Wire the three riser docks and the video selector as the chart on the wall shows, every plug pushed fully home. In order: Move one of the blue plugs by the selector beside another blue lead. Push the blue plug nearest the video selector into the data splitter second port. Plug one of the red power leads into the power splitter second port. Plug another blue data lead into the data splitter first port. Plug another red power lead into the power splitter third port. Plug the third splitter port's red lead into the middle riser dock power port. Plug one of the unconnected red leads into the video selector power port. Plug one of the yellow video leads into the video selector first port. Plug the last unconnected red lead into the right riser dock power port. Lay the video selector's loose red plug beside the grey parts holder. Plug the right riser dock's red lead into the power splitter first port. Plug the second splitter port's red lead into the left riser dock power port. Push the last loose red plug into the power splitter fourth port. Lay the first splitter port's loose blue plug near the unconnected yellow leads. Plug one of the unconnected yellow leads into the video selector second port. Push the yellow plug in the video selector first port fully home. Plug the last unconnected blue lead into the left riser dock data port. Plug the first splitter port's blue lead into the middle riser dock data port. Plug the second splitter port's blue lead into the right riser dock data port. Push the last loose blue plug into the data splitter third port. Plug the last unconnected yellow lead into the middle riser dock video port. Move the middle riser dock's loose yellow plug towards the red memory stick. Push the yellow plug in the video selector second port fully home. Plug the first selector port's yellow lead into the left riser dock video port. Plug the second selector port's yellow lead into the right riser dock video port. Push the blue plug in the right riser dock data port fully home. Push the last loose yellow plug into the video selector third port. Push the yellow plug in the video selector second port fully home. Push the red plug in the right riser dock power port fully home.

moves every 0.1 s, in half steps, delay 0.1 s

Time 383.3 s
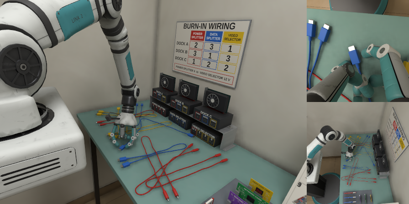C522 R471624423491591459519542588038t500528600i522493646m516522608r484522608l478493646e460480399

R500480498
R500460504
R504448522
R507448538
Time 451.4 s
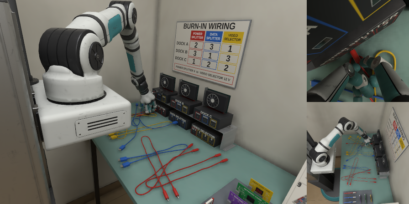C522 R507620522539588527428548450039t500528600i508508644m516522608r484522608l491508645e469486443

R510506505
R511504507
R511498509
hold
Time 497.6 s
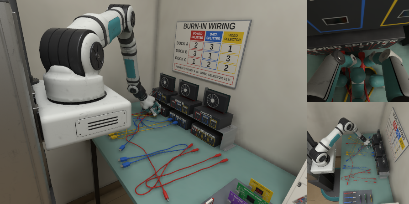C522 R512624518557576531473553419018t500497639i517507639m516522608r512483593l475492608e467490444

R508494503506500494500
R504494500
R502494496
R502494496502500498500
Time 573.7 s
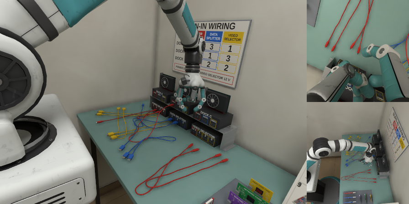C522 R544572418499598482500518598039t500528600i524493647m516522608r484522608l477492647e488461359

R531486435504558502500
R533486435502556502500
R533484437502556504500
R533484437502558504500
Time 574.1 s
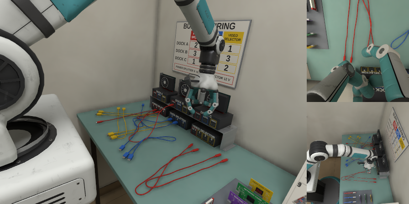C522 R551569404490599487542516589039t500528600i524493647m516522608r484522608l477492647e492457351

R533486435502558504500
R533484437502556504500
R535482439502556504500
R535484437500558504500
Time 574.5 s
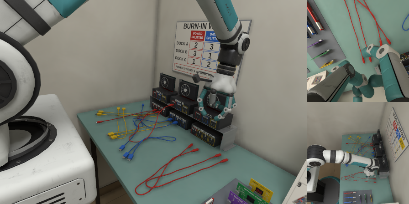C522 R558566391483598495576516563039t500528600i524493647m516522608r484522608l477492647e496454342

R537486437500558506500
R537484439502556506500
R537484441504556506500
R537484441504556506500
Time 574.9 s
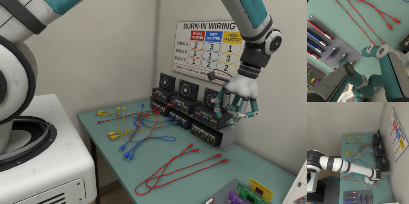C522 R566563378479598505595519525039t500528600i524493647m516522608r484522608l477492647e500453334

R537484441505556508500
R539482441507554507500
R540482443509554507500
R538484443509554507500
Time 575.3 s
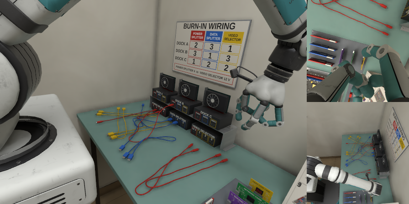C522 R575559366478596519596525484039t500528600i524493647m516522608r484522608l477492647e503452325

R538484443508554505500
R538484445510554505500
R536484445512556503500
R536484445512556503500
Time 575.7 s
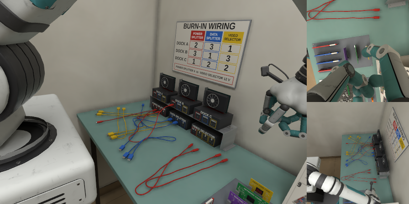C522 R584556355485593534580532449039t500528600i524493647m516522608r484522608l477492647e504451316

R536484447512554501500
R536488447510554499500
R534488447510554499500
R532488447512554497500
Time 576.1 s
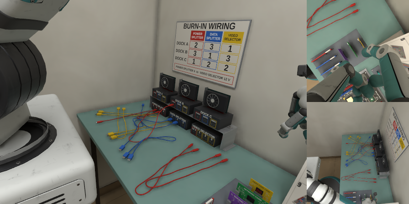C522 R593554343501589545552538424039t500528600i524493647m516522608r484522608l477492647e502449309

R534490449512552495500
R532494449510552495500
R532500451510554495500
R531506455509550493500
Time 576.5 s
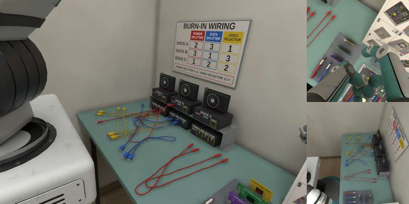C522 R601553332523585547519544412039t500528600i524493647m516522608r484522608l477492647e499446304

R525512462506544494500
R518512472504532494500
R513506481502522494500
R505502490502512498500
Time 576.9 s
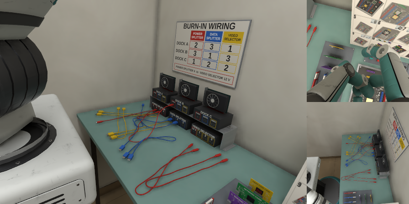C522 R606555325538582542498546411039t500528600i524493647m516522608r484522608l477492647e498446303

hold
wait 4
R496498500
hold
R496498500
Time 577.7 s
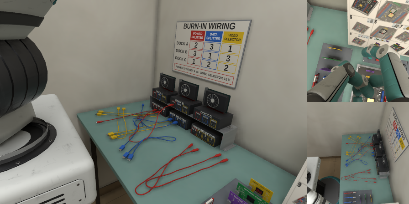C522 R606555325539582542497547412039t500528600i524493647m516522608r484522608l477492647e498445303

hold
hold
hold
B500505500
B500513500
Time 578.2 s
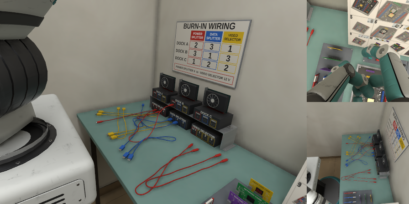C522 R606555326539582542497547412039t500528600i524493647m516522608r484522608l477492647e498445303

B500522500
B500531500
B500540500
B500547500
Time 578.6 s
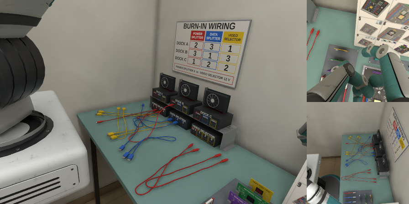C522 R598555336539582542497547412039t500528600i524493647m516522608r484522608l477492647e490445314

B500553500
B500558500
B500562500
B500565500
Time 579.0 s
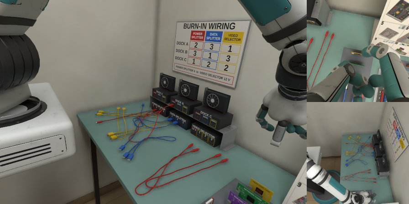C522 R584555357539582542497547412039t500528600i524493647m516522608r484522608l477492647e476445335

B500568500
B500569501
B500568501
B500566500
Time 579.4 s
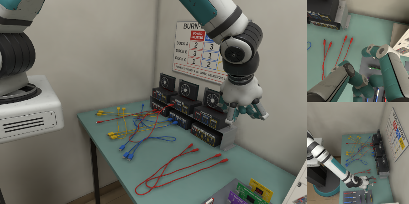C522 R567555382539582542497547412039t500528600i524493647m516522608r484522608l477492647e459445359

B500563500
B499559500
B499554500
B500548500
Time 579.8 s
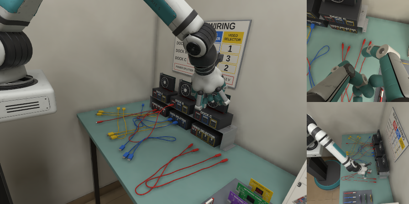C522 R551555404539582542497547412039t500528600i524493647m516522608r484522608l477492647e444445381

B500540500
B500532500
B500524500
B500515500
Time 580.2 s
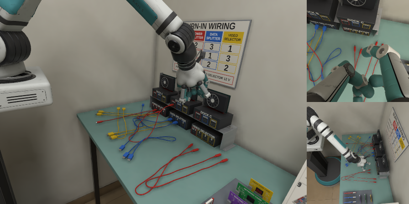C522 R543555416539582542497547412039t500528600i524493647m516522608r484522608l477492647e435445393

hold
hold
hold
hold
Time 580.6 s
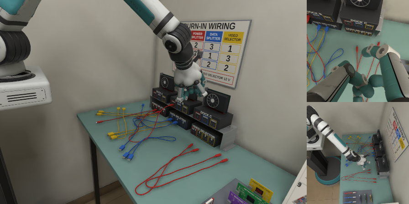C522 R543555417539582542497547412039t500528600i524493647m516522608r484522608l477492647e434445394

hold
hold
R498504498e500508500
R498518498e500520500
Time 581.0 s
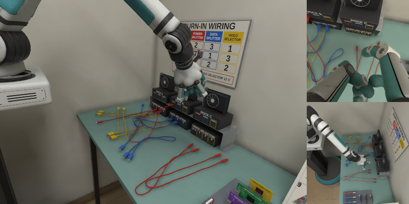C522 R542556417539582542497547412039t500528600i524493647m516522608r484522608l477492647e434446394

R498530500e500532500
R498540500e502540500
R498550500e506546500
R498548498e504544500
